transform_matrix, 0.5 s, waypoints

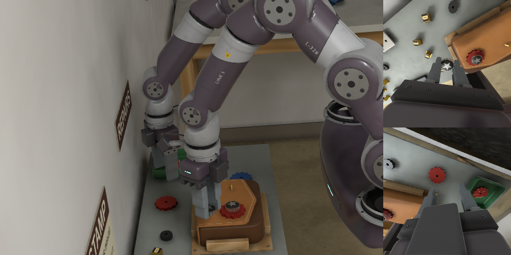R 503 -183 83, 1 -1 -100, 50 -87 1, 59. L 397 59 126, 0 0 -100, -61 -79 0, 29. Base. Camera 333 1141 857, 7 -89 -45, -100 -3 -9
right matrix: 0.868 0.497 0.006 0.503 0.497 -0.868 -0.012 -0.183 -0.001 0.013 -1.000 0.083; gripper: 0.059
left matrix: 0.789 -0.615 0.002 0.397 -0.615 -0.789 0.003 0.059 0.000 -0.003 -1.000 0.126; gripper: 0.029
base: 0.000 0.000 0.000

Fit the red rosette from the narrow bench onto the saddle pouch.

right matrix: 0.968 0.250 0.004 0.505 0.250 -0.968 -0.009 -0.153 0.002 0.010 -1.000 0.066
left matrix: 0.789 -0.615 0.002 0.397 -0.615 -0.789 0.002 0.059 0.000 -0.003 -1.000 0.126; gripper: 0.019
